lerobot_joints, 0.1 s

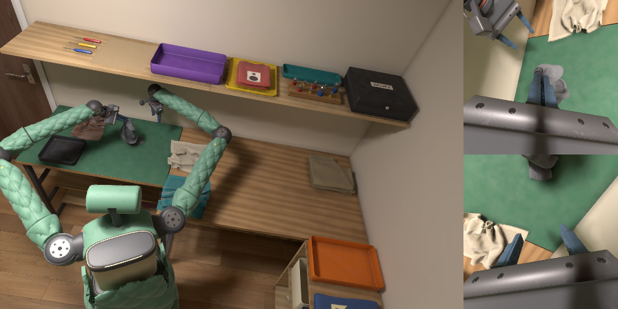R joints 118 49 -106 89 108 -96 -65, 832 -348 191, 0 0 -100, 97 24 0, 69. L joints 111 27 -93 97 118 -47 -63, 779 -150 257, 15 -73 -67, -71 39 -58, 4. Torso joints 406. Base. Camera -683 -39 1547, 58 -36 -73, -38 -91 15
{"right_j1.pos": 118.0, "right_j2.pos": 49.1, "right_j3.pos": -105.9, "right_j4.pos": 89.4, "right_j5.pos": 107.7, "right_j6.pos": -95.5, "right_j7.pos": -65.1, "right_grip.pos": 63, "left_j1.pos": 111.0, "left_j2.pos": 27.4, "left_j3.pos": -92.7, "left_j4.pos": 97.1, "left_j5.pos": 117.7, "left_j6.pos": -47.1, "left_j7.pos": -63.4, "left_grip.pos": 3, "t1.pos": 406.3, "forward.pos": 0.0, "left.pos": 0.0, "turn_left.pos": 0.0}

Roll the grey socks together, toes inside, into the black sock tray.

{"right_j1.pos": 118.0, "right_j2.pos": 49.1, "right_j3.pos": -105.9, "right_j4.pos": 89.3, "right_j5.pos": 107.7, "right_j6.pos": -95.5, "right_j7.pos": -65.1, "right_grip.pos": 63, "left_j1.pos": 112.1, "left_j2.pos": 27.4, "left_j3.pos": -93.6, "left_j4.pos": 96.9, "left_j5.pos": 119.2, "left_j6.pos": -46.9, "left_j7.pos": -59.1, "left_grip.pos": 1, "t1.pos": 406.2, "forward.pos": 0.0, "left.pos": 0.0, "turn_left.pos": 0.0}
